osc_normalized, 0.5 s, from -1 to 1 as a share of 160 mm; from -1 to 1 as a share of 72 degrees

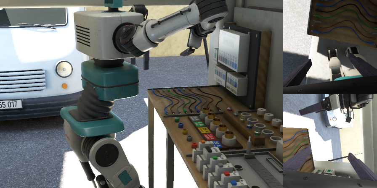R 415 -29 311, 27 89 -36, 37 25 90, 128. L 265 150 178, 0 0 -100, 0 -100 0, 128. Base. Camera -511 -1349 540, 44 85 -29, 88 -47 -1

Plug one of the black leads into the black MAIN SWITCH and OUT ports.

[-0.333, 0.059, -0.235, -0.202, -0.323, 0.394, -1.00, 0.000, 0.000, 0.000, 0.000, 0.000, 0.000, -1.00, 0.000, 0.000, 0.000]
